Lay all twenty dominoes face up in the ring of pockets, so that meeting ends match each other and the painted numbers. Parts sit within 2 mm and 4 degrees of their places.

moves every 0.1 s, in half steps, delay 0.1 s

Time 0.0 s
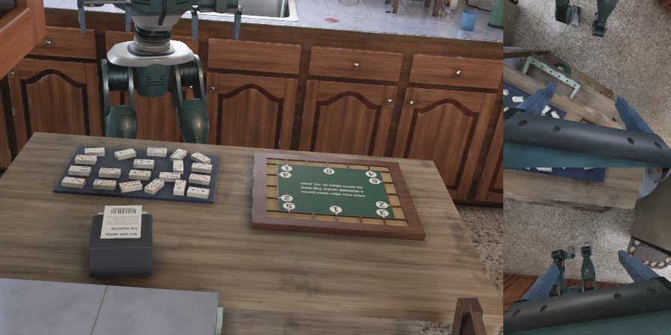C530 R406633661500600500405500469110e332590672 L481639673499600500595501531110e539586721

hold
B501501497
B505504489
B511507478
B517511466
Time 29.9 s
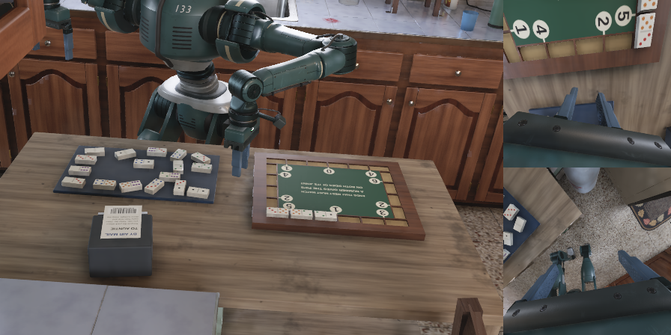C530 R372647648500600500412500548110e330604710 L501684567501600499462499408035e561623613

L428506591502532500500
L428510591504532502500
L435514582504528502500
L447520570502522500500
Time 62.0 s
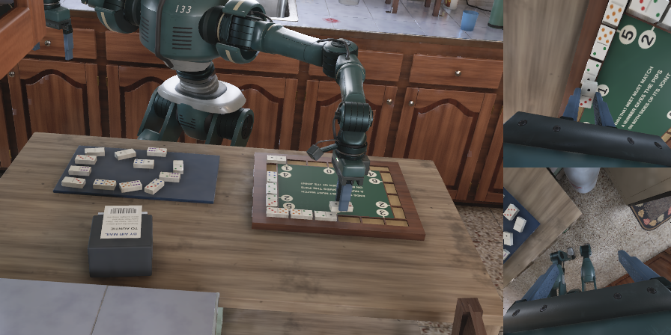C530 R372647648500600500412500548110e330604710 L563687536502600496495504600024e561626613

L514508495
L504504498500502500500
hold
hold
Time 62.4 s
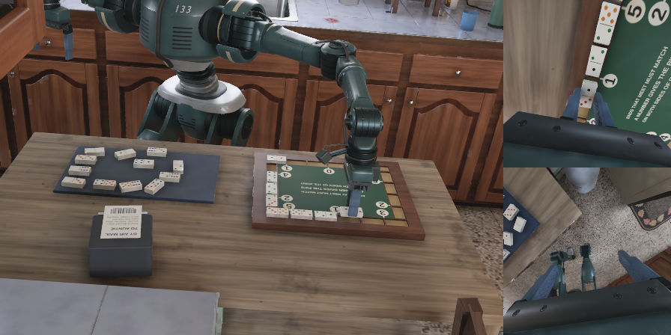C530 R372647648500600500412500548110e330604710 L567689535502600495503505600024e560626612

hold
L500508502500500498500
L498514502
L498516502500500498500
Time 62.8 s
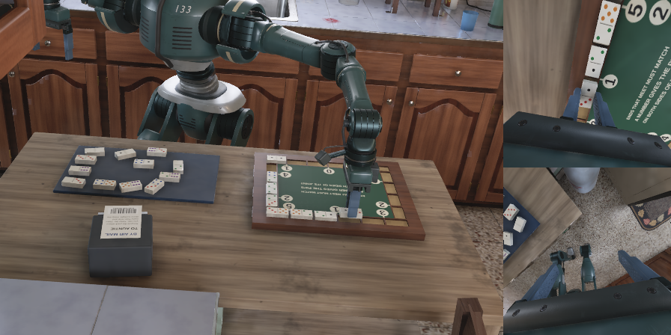C530 R372647648500600500412500548110e330604710 L567691535503600495503505600024e560627612

L500514500
L500510502
L498506502
L500504502504500502500
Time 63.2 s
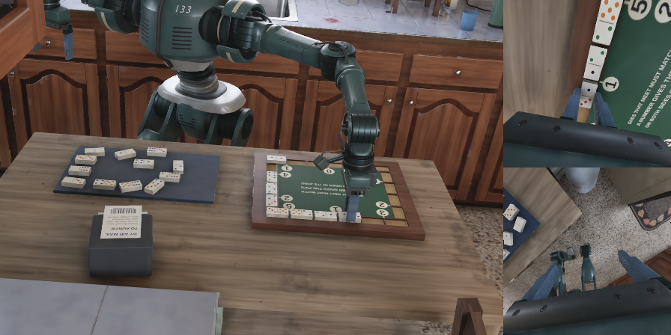C530 R372647648500600500412500548110e330604710 L567693535504600495503505600024e560627612

L500506500508500503500
hold
L500502498502500500500
hold
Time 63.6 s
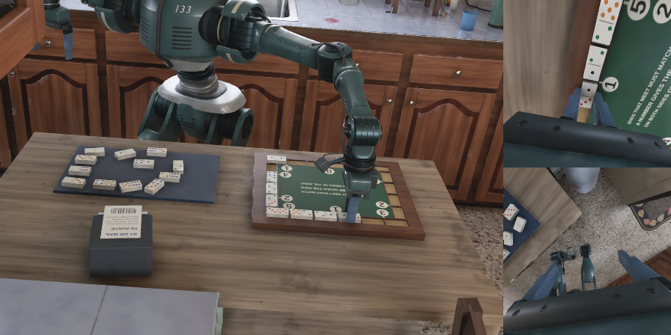C530 R372647648500600500412500548110e330604710 L567693535502600499503501600024e558627610

hold
L500502500500500500511
hold
hold
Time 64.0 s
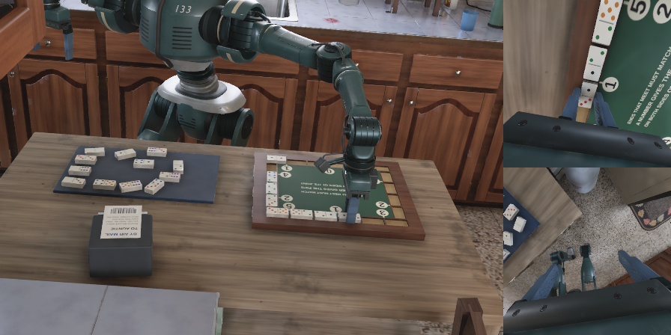C530 R372647648500600500412500548110e330604710 L567693535502600499503500600030e558627610

hold
L500498500
L498484500
L494470502
L479464509
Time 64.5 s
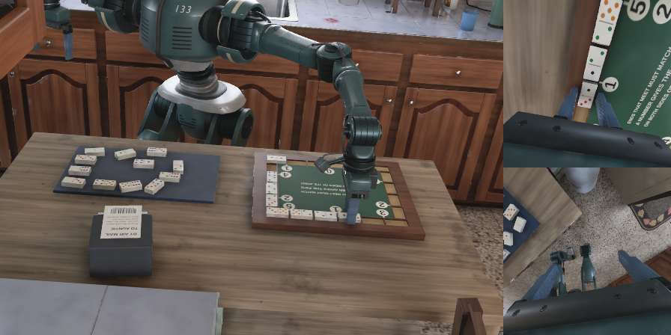C530 R372647648500600500412500548110e330604710 L567692535502600499503501600035e558627610

L459468517500498500500
L434476528
L410482538
L397490543
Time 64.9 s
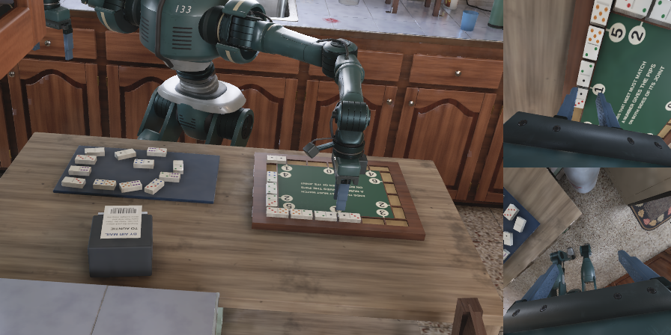C530 R372647648500600500412500548110e330604710 L558686539502600499502501600035e562626614

L391496545
L387498548502498502500
L385500548
L383500548502498502500
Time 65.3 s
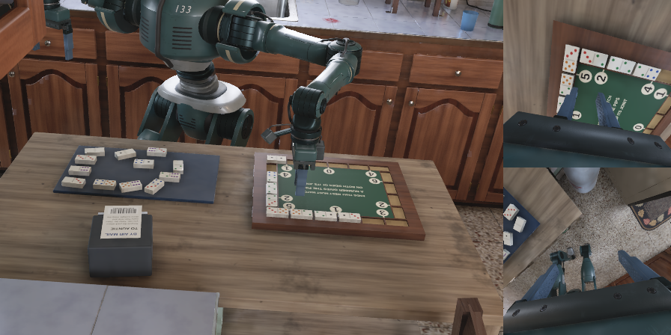C530 R372647648500600500412500548110e330604710 L535684548502600499501501600035e565627618

L385502548e481486479
L387502548e474484472
L387500546500498500500e466484464
L387500546e459484461
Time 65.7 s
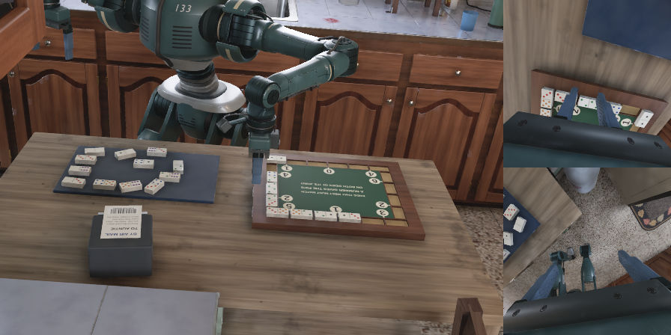C530 R372647648500600500412500548110e330604710 L510684558502600499500501600035e561625613

L387500546502498502500e451480457
L389500545502498502500
L387500546
L387502548500498500500
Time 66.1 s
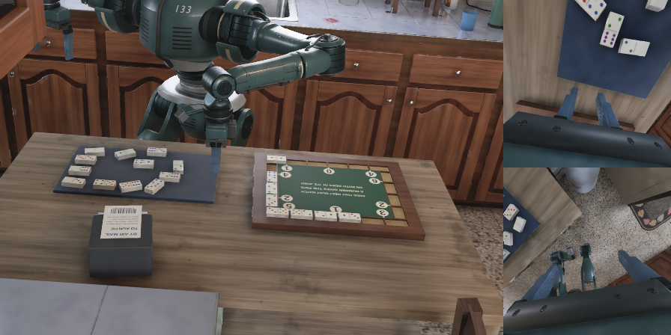C530 R372647648500600500412500548110e330604710 L485684568501600500499500600035e550621604

L387504546
L389508544500498502500e411484460
L393512541
L406516538
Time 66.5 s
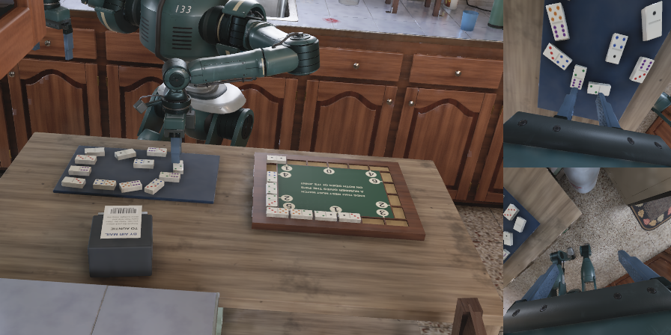C530 R372647648500600500412500548110e330604710 L460685578501600500498500600035e532618594

L426520531
L449518519
L471516512
L486510505500498502500
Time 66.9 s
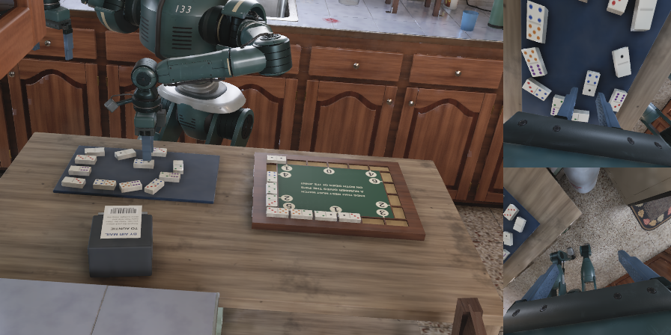C530 R372647648500600500412500548110e330604710 L443689585501600500497500600035e517618589

L496506500
L500502498500500500500
hold
hold
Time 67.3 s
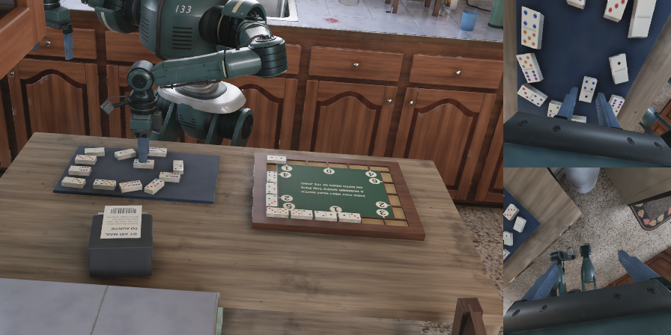C530 R372647648500600500412500548110e330604710 L441691586500600500497500600035e515619589

L500508502
L500516502
L500520500500502500500
L500518500
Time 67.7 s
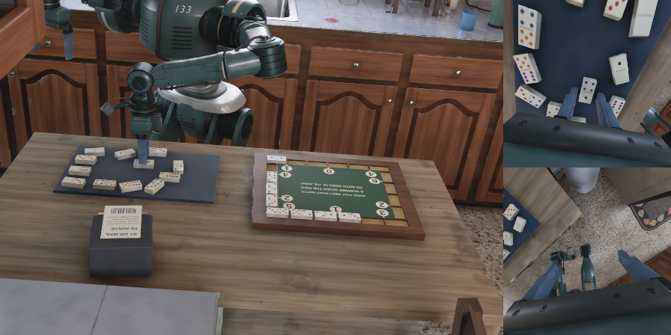C530 R372647648500600500412500548110e330604710 L441693586500600500497500600035e515620589

L500514500
L498508500500500500480
hold
L500500500
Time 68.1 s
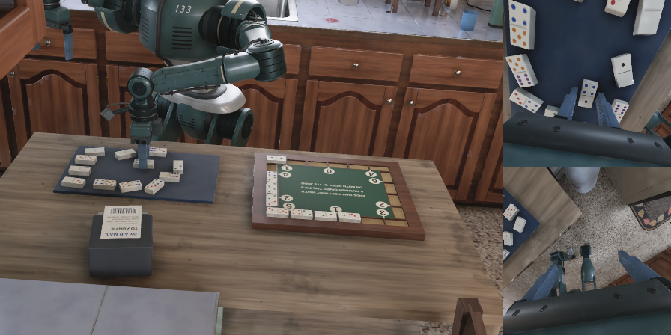C530 R372647648500600500412500548110e330604710 L441695586500600500498500600031e514621588

hold
L500496500
L502482500500498500500
L508466501500496500500
